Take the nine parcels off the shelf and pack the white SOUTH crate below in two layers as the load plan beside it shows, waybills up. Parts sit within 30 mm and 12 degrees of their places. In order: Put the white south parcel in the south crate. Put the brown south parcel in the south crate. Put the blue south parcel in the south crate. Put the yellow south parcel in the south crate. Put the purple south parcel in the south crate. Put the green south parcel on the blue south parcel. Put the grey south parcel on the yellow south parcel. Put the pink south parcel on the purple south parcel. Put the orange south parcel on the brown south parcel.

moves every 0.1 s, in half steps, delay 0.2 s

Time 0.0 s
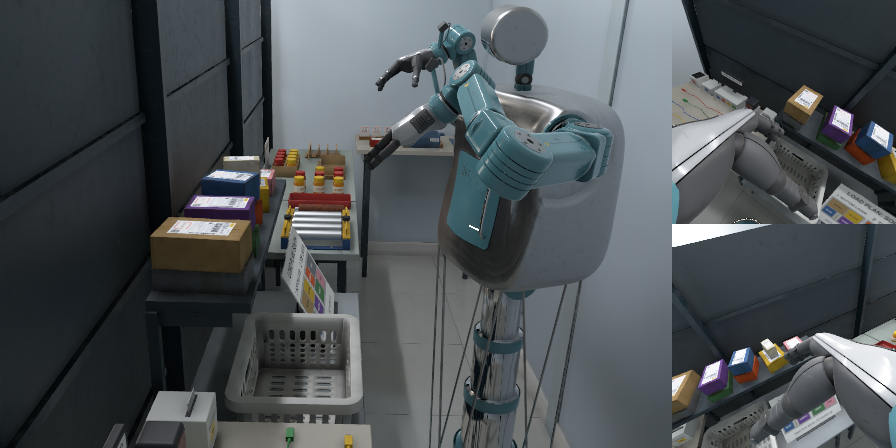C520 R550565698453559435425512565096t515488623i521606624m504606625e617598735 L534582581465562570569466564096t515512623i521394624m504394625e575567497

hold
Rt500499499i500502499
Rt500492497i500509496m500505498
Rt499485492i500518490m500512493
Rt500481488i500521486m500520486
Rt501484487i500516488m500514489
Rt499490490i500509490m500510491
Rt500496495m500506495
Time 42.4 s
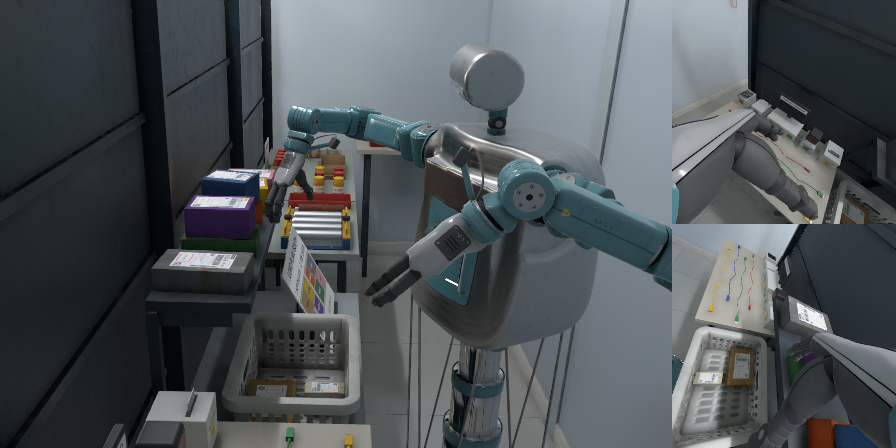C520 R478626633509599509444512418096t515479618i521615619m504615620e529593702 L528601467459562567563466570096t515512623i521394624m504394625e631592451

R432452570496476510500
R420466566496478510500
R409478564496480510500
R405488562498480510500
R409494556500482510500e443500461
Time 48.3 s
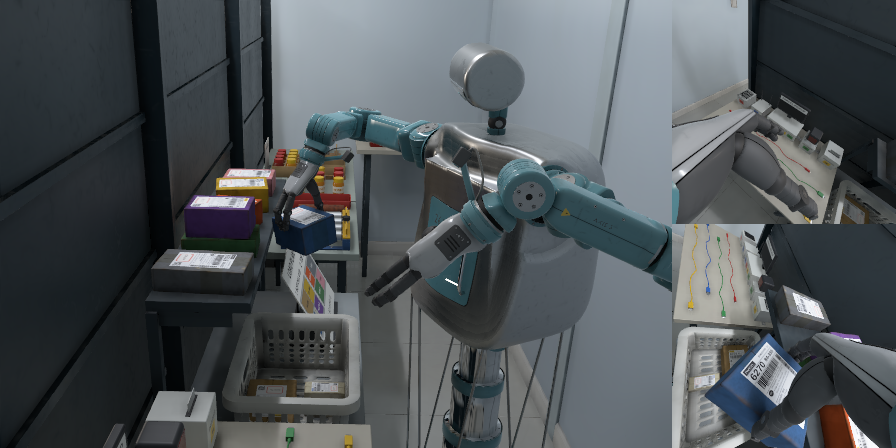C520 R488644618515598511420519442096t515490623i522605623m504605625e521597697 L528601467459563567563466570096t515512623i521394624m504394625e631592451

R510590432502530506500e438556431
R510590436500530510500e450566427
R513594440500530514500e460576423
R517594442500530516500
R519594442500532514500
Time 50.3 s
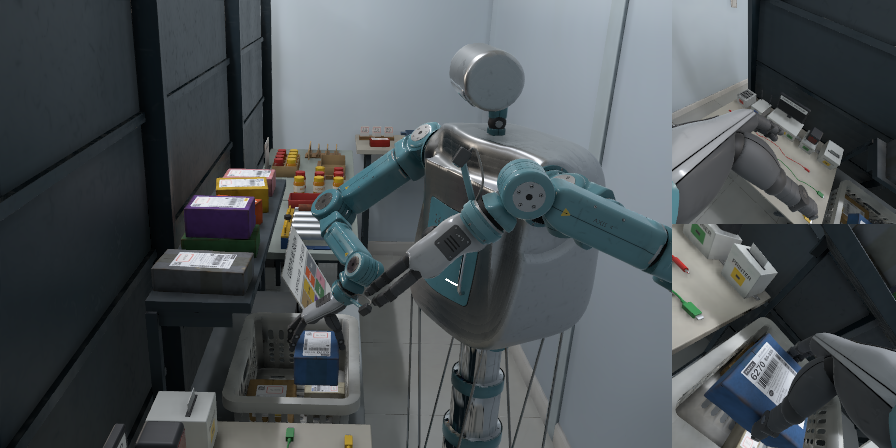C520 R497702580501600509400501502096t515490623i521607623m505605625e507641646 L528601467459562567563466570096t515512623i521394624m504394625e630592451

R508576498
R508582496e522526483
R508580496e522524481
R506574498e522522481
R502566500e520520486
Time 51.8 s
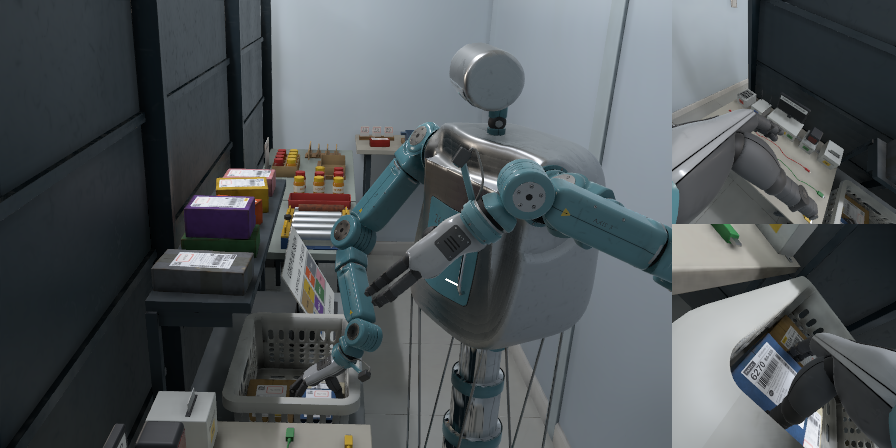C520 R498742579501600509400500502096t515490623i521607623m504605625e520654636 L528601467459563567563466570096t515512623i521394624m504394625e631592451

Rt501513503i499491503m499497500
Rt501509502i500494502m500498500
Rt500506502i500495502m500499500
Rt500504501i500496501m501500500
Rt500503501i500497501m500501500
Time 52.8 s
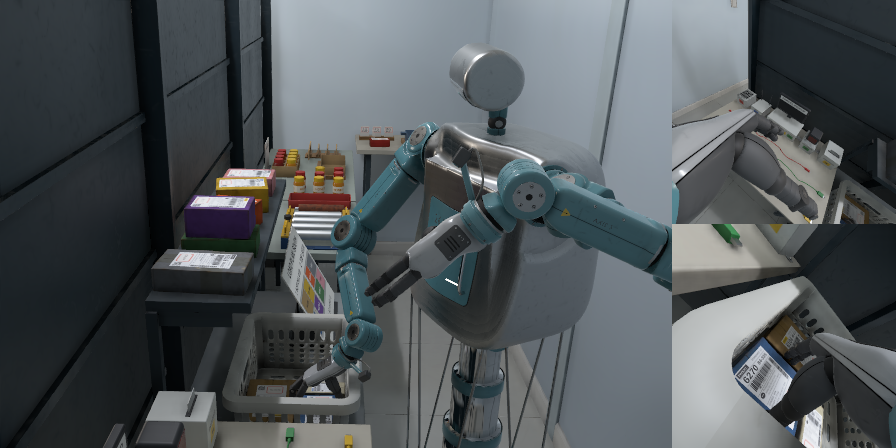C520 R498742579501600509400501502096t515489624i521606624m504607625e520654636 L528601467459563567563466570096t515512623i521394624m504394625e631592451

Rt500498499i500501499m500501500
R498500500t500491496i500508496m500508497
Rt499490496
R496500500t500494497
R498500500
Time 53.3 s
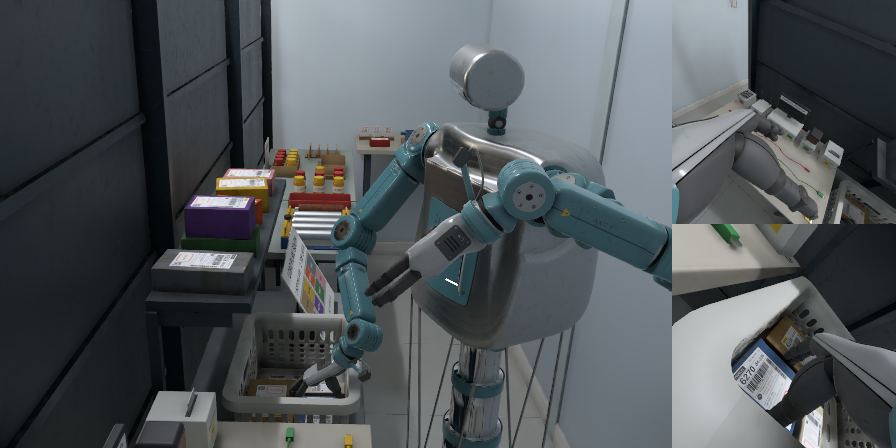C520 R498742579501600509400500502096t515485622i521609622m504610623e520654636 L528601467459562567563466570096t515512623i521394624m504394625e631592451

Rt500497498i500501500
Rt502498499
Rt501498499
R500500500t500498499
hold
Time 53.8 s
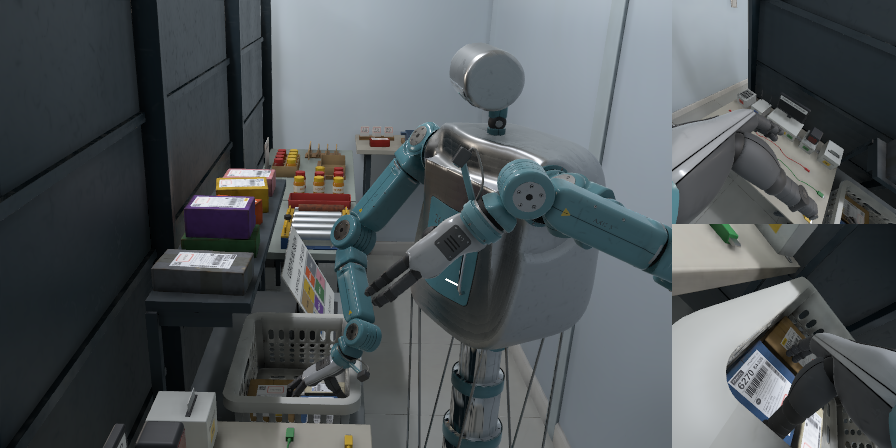C520 R498742579501600509400501502096t516482620i521612621m504612622e520654636 L528601467459563567563466570096t515512623i521394624m504394625e631592451

hold
Rt499499500
Rt499499500
hold
Rt500501500
hold
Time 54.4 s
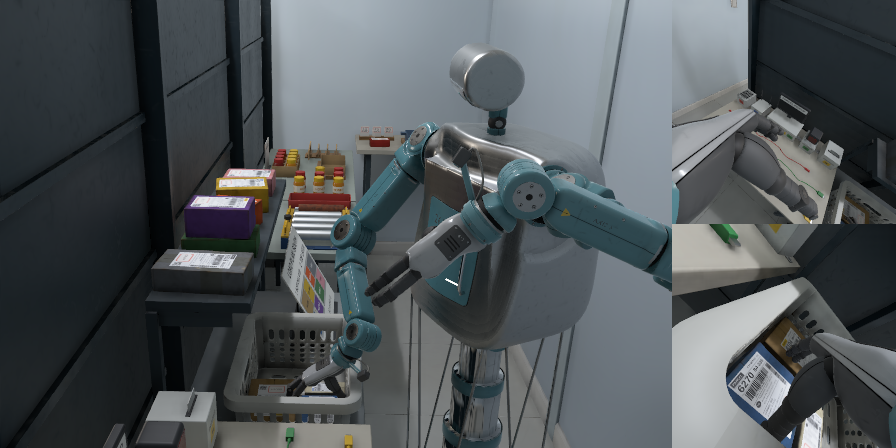C520 R498742579501600509400501502096t515481619i521611621m504612622e520654636 L528601467459563567563466570096t515512623i521394624m504394625e631592451

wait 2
Re514510510
Re532524517
R500500500e544530519
Re548530517
Re550528513
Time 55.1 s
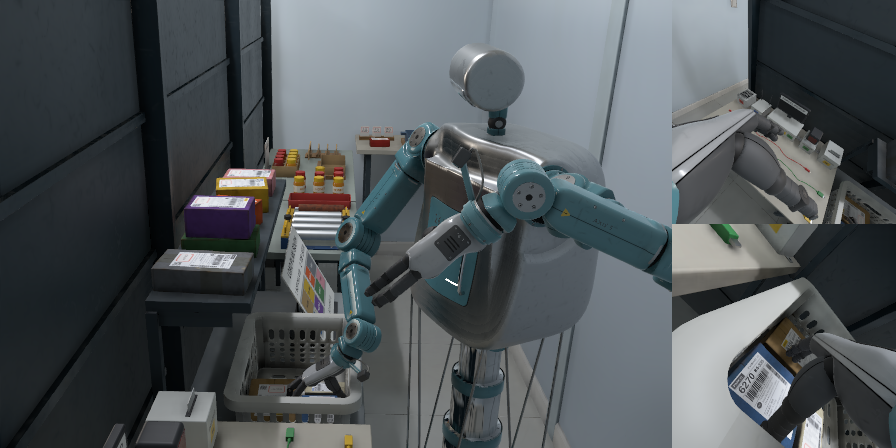C520 R498742579501600509400501502096t515483620i521611621m504612622e525658638 L528601467459563567563466570096t515512623i521394624m504394625e630592451

Re552526509
Re554524505
R498500500e556522501
Re556520495
Re558518491
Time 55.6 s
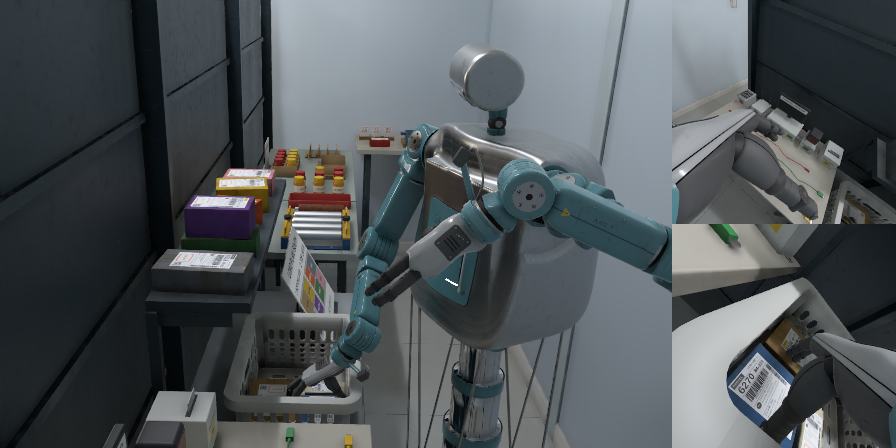C520 R498742579501600509400501502096t515483620i521611621m504612622e539665640 L528601467459562567563466570096t515512623i521394624m504394625e630592451

Re554516489
R500500502
hold
hold
hold
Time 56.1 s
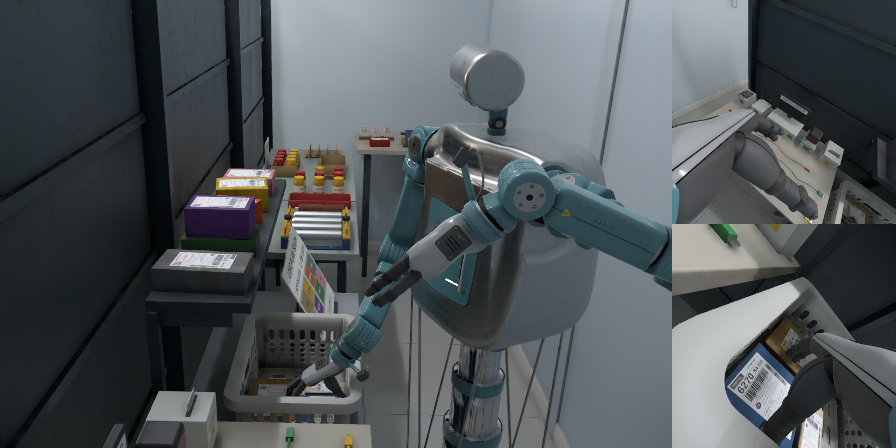C520 R498742579501600509400501502096t515483620i521611621m504612622e549668638 L528601467459562567563466570096t515512623i521394624m504394625e631592451

hold
R492480500
R484458502500502500500
R478444515498506500500
R479440533498510500500
R477436559498516500500
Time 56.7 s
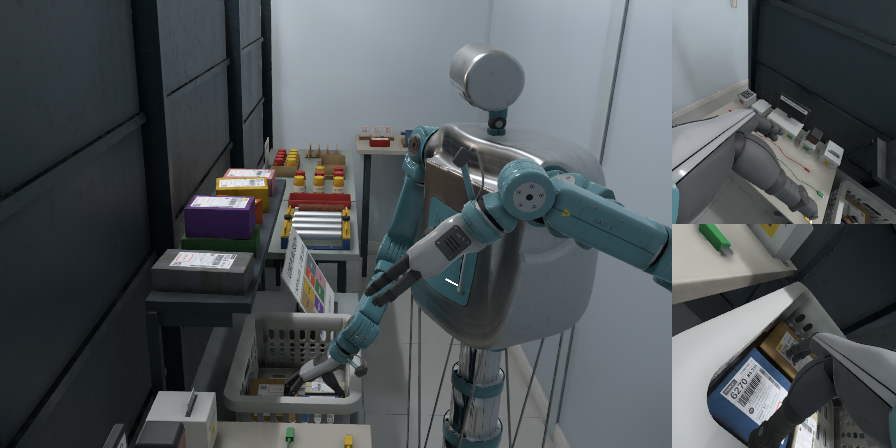C520 R495736580501600508400501503096t515482620i521611621m504612622e548667641 L528601467459562567563466570096t515512623i521394624m504394625e630592451

R474436579498524502500t500496498i500504498m500504498
R472438591496528502500t500492496i500509494m500510494
R474442595496528502500t501488493i500512491m500511492
R478444597496528502500t500491495m500509493e504480566
R482446598496528504500
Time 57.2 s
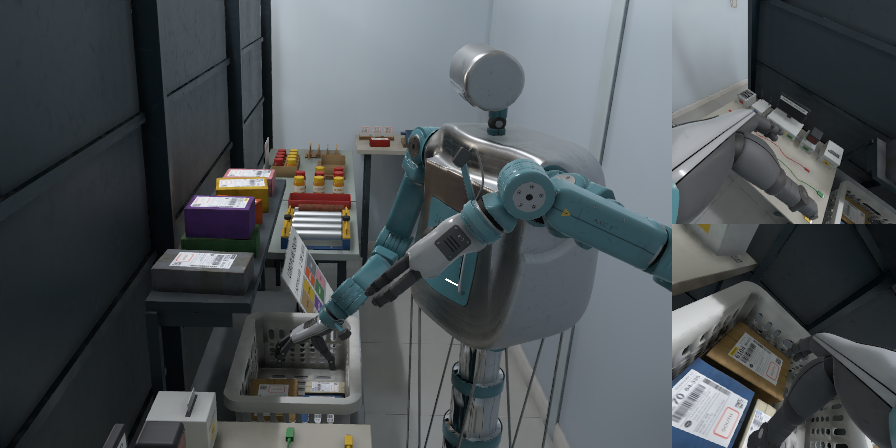C520 R489719598501600505402500522096t515477617i521617617m504618618e549665656 L528601467459562567563466570096t515512623i521394624m504394625e631592451

R484448598494526504500t499498498
R488450600494526502500
R492448602496528502500
R496450602496528504500e520464566
R500452602494528504500e522460568
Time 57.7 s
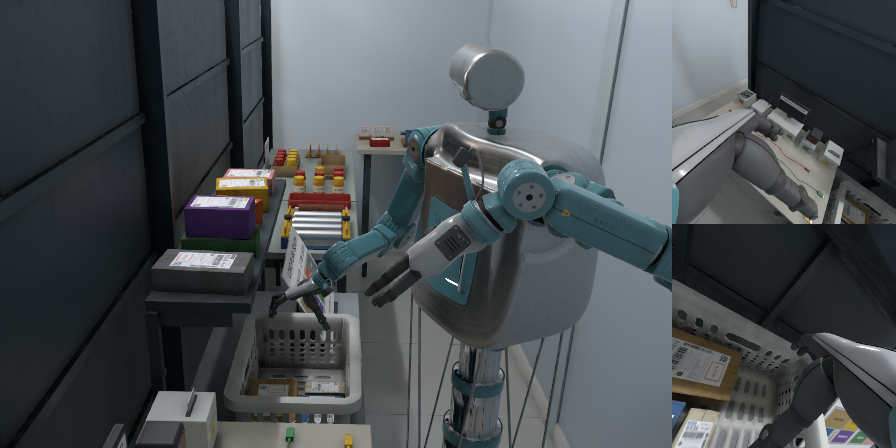C520 R484703627499600499412499548096t515469612i521624612m504625613e552658674 L528601467459562567563466570096t515512623i521394624m504394625e631592451

R500452602494528504500
R502452602496528504500
R504452602496528506500
R506452602494528506500
R506450602494528506500e541460537
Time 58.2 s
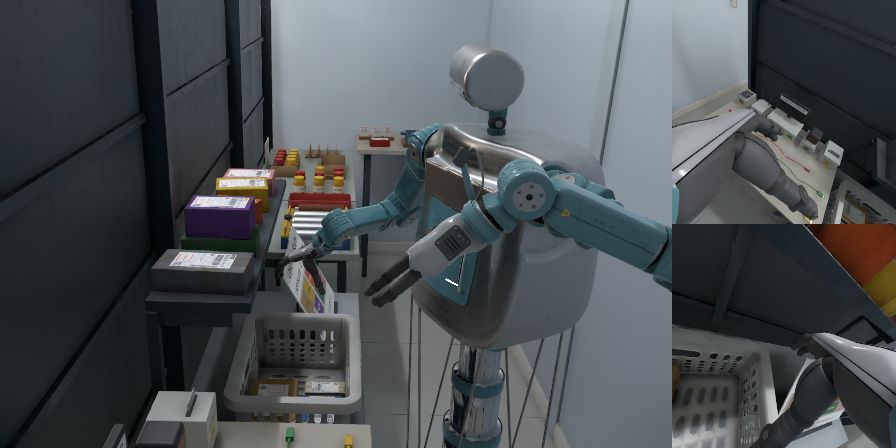C520 R485690654493600494427499569096t515469612i521624612m504625613e560647690 L528601467459562567563466570096t515512623i521394624m504394625e631592451

R504446600496528506500
R504442598496528508500
R502436594496526510500
R500432590496524512500
R496426584496522514500e520486508
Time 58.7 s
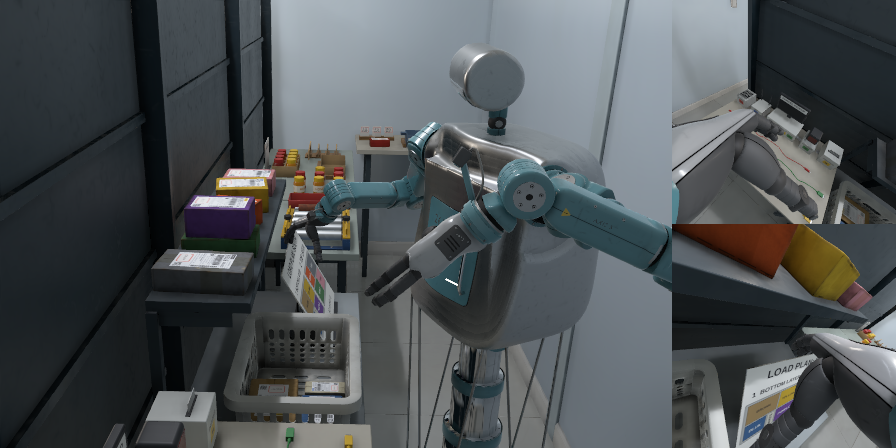C520 R486675680484598491447499585096t515469612i521624612m504625613e572640696 L528601467459562567563466570096t515512623i521394624m504394625e631592451

R492420578496520514500
R482414570496518516500
R469414563496516516500
R453416553496514514500e448478519
R439420547496512510500e431464526
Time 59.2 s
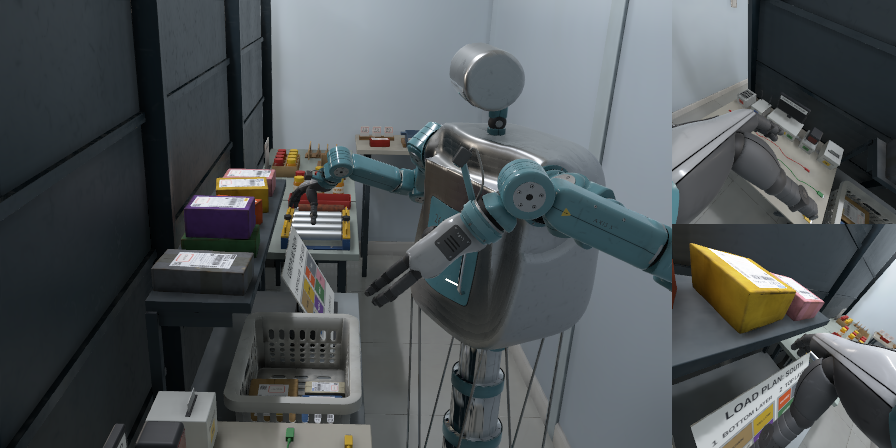C520 R482654700470595490463497593096t515469612i521624612m504625613e572637698 L528601467459562567563466570096t515512623i521394624m504394625e631592451

R423430538496512506500e419452526
R411440528498512502500
R400452512500514498500
R396464498500514494500
R404478484502516490500
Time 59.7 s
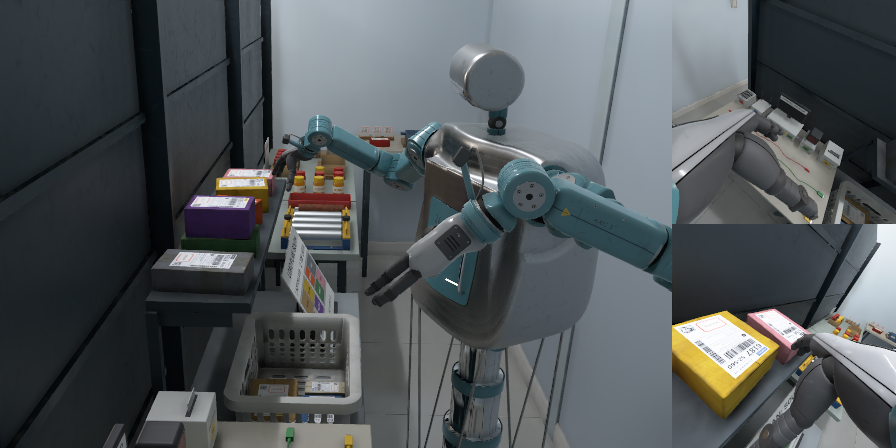C520 R460636709465593491474499596096t515469612i521624612m504625613e549623704 L528601467459563567563466570096t515512623i521394624m504394625e631592451

R419488478504516490500
R444496481504512492500
R464502485502510494500e455382479
R482506490
R492504494
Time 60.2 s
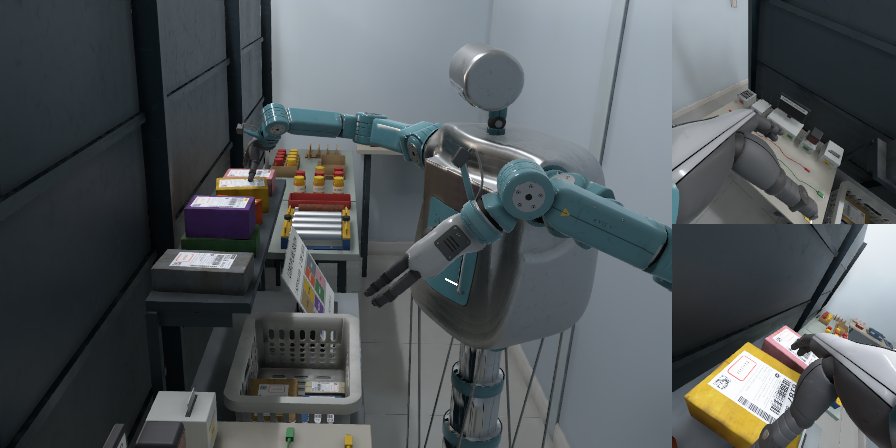C520 R443633705472596497485499599096t515469612i521624612m504625613e530588702 L528601467459563567563466570096t515512623i521394624m504394625e631592451

hold
R500500500500500500500
hold
hold
R500522502t500503502i500497502m500497502
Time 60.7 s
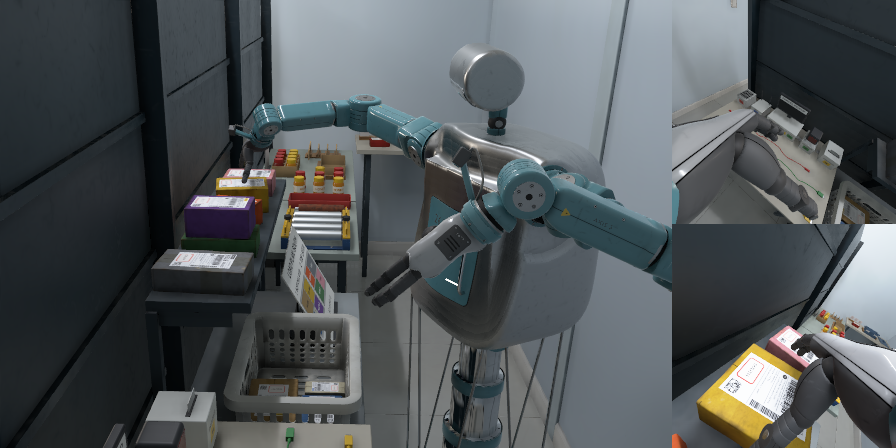C520 R441633704472596497487499599096t515469612i521624612m504625613e528586701 L528601467459563567563466570096t515512623i521394624m504394625e631592451

R498540504i500498501m500499501
R496544504t500502501i500498501m500499501
R496534502t500501501
R498520500t500504502i500497502m500498501
hold
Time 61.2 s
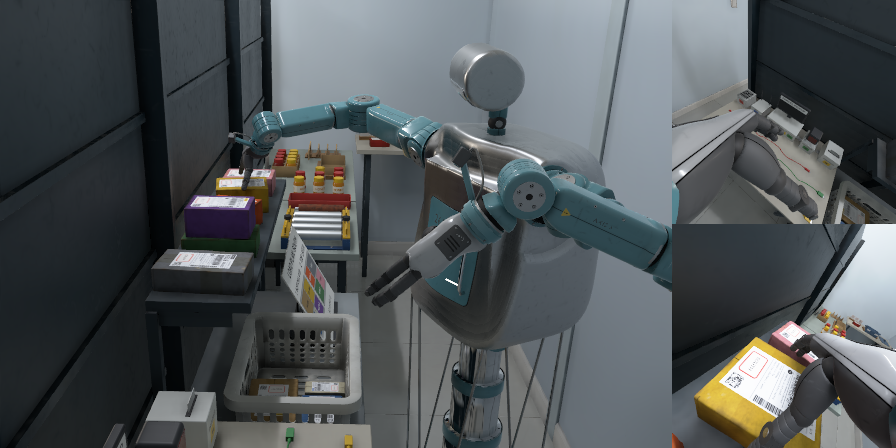C520 R440640705473596497487499599096t515471613i521622613m504624614e527586701 L528601467459563567563466570096t515512623i521394624m504394625e631592451

Rt500503502i500499501
Rt500503502i500499501
Rm500499500
Rt499503502i500498501m500498501
Rt499503502
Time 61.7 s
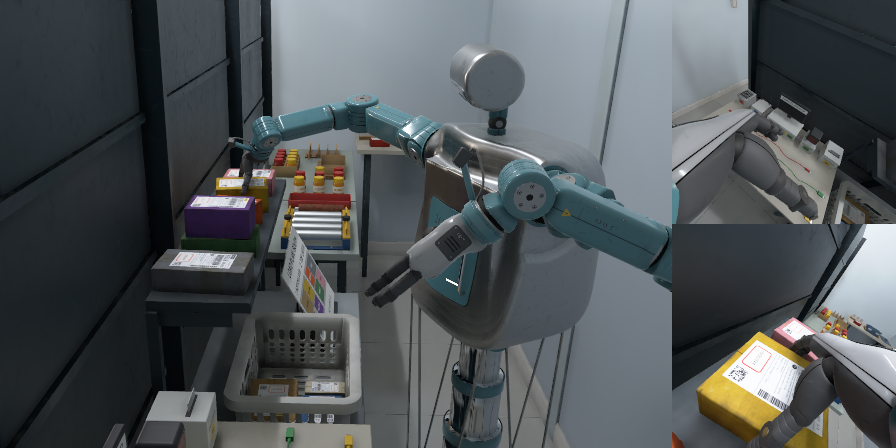C520 R440642705472596497487499599096t516473615i521619615m504622615e527586701 L528601467459562567563466570096t515512623i521394624m504394625e631592451

Rt500504501i500498501m500498501
Rt500504501m500498501
Rt500504502i500497502m500498502
Rt499505502i500496502
Rt499506503i500495503m500498502
Rt500507503i499494503m500497501
Rt500508503i499493503m500497501
Rt501509504i499492504m500496502
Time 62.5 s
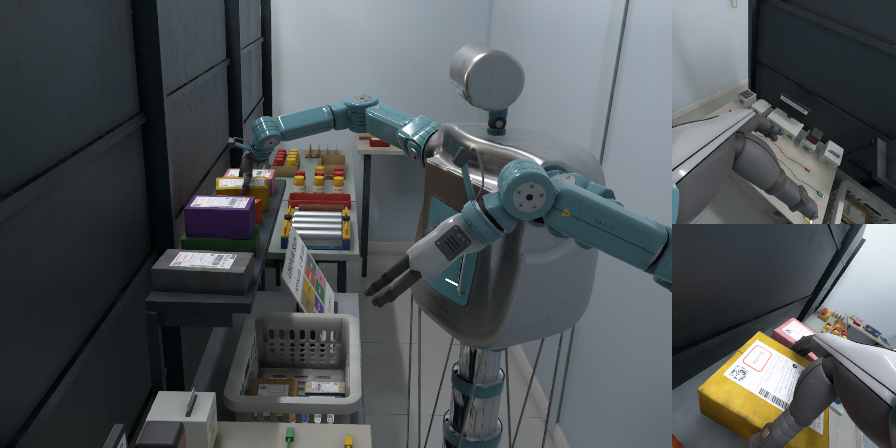C520 R440642705472596497487499599096t515479617i521617617m504617618e527586701 L528601467459562567563466570096t515512623i521394624m504394625e631592451

Rt501509504i499491504
Rt501510504m500496501
Rt500512504i499490504m500496501
R498500500
R498494500
R500488502
R500484502
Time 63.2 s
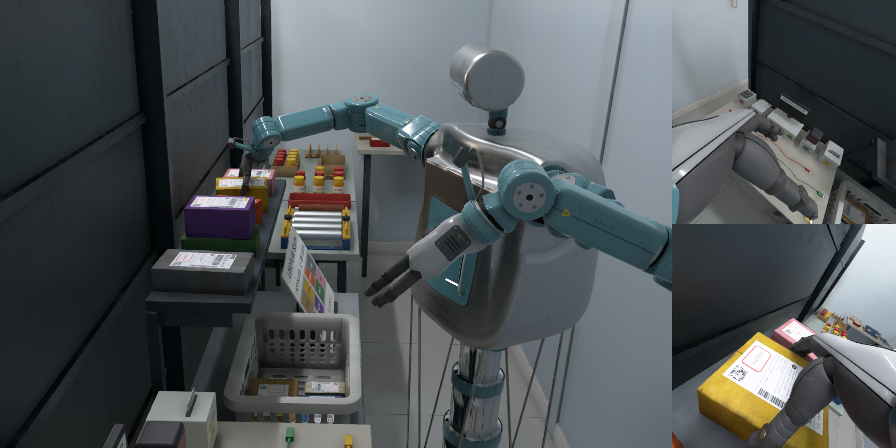C520 R440641705472596498487499599096t515480618i521615618m504615619e527586700 L528601467459562567563466570096t515512623i521394624m504394625e631592451

R500482500
R500484498
R500488498
hold
hold
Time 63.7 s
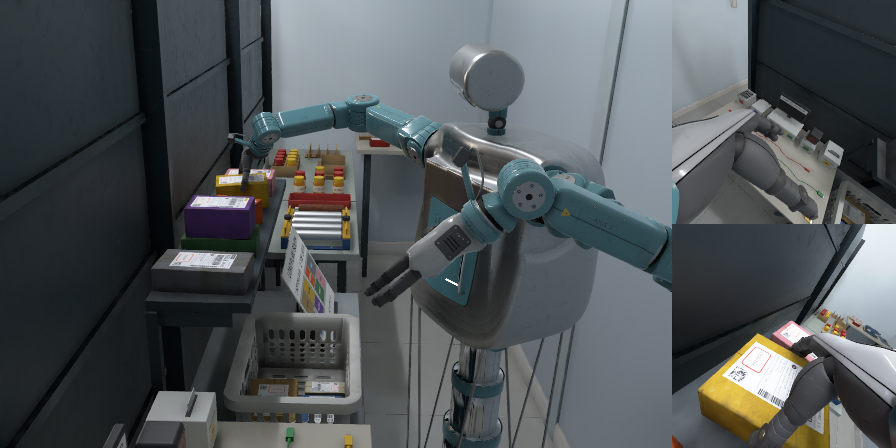C520 R440638705472596497487499599096t515481618i521616618m503615619e527586701 L528601467459563567563466570096t515512623i521394624m504394625e631592451

R500498500
R504496500t501511504i500490504m501495502
R518488500500496500500t501513504i500489504
R538482497500490500500
R560484493500482502500m500495501e557640521
R576490492500478502500e564642508
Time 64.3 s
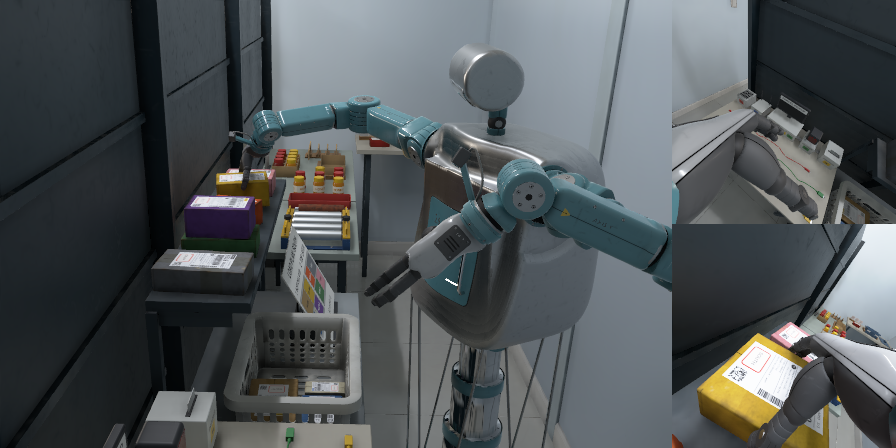C520 R444636705473596496483499599096t516481618i522615618m504615620e532594704 L528601467459562567563466570096t515512623i521394624m504394625e630592451

R592492498500476502500t500513504e576620500
R604490498500474502500e586602494
R614490497500472502500e592588488
R616492495500472500500e590574482
R614498493498470498500e589562476
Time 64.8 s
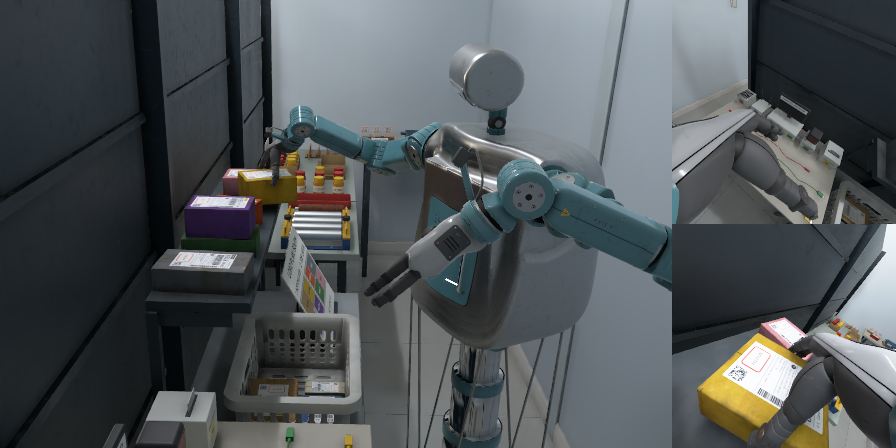C520 R465634703471595490464499593096t516481618i521615618m504615620e552626703 L528601467459562567563466570096t515512623i521394624m504394625e631592451

R610506489498468498500e599544478
R598520484498464498500e607532475
R577540476496464498500e599532464
R549562467496464498500e583538454
R523582457496464498500
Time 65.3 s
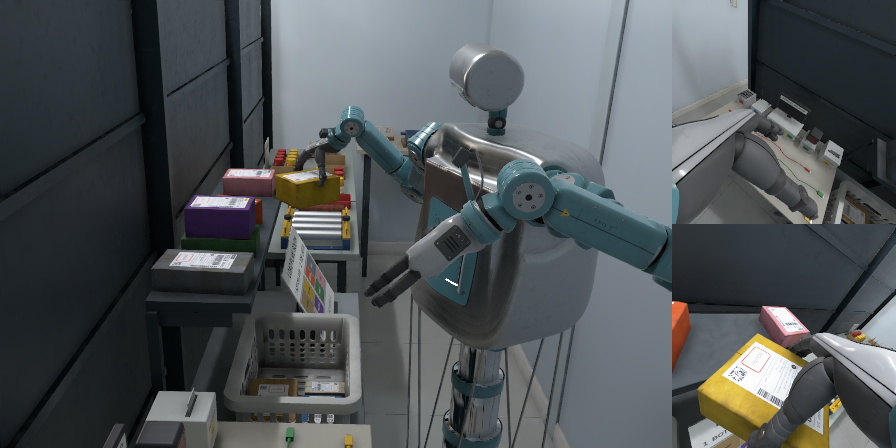C520 R493636700475595481439500579096t515481618i521615618m504615620e578639695 L528601467459562567563466570096t515512623i521394624m504394625e631592451

R503592448496466498500
R491590438496468500500
R488584428496470500500
R488574420498472500500
R488566414498472500500
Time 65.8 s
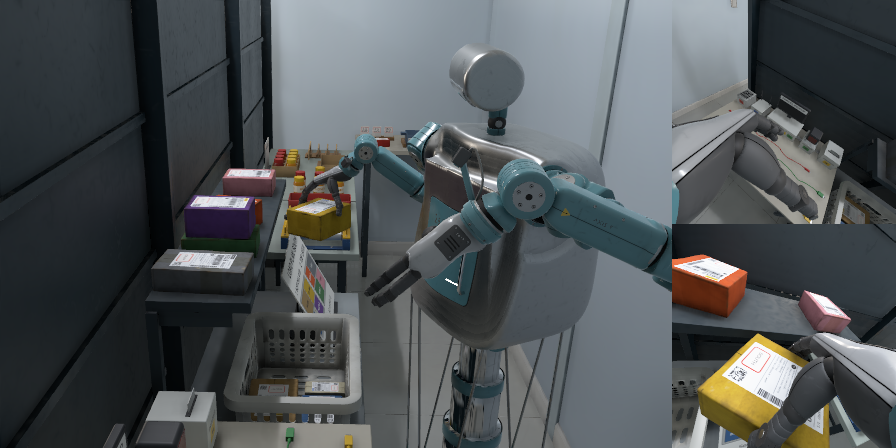C520 R497661684484594471416503554096t515481618i521615618m504615620e590648683 L528601467459563567563466570096t515512623i521394624m504394625e630592451

R488560408498474502500
R484556406500474502500
R480554406500476502500
R476554407500476502500
R470556409502476502500
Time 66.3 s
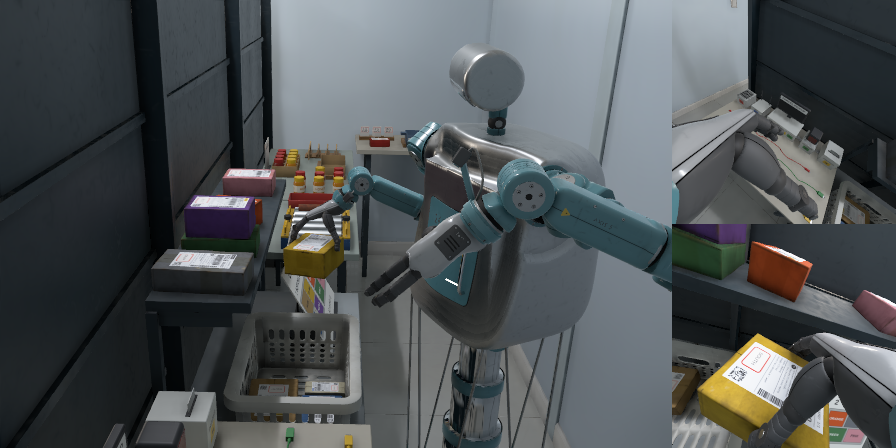C520 R493678660491594468405502532096t515481618i521615618m504615620e589654675 L528601467459563567563466570096t515512623i521394624m504394625e630592451

R462558415504476504500
R454560423502478504500
R450558435502480504500
R451554449502482504500
R457544467502486504500
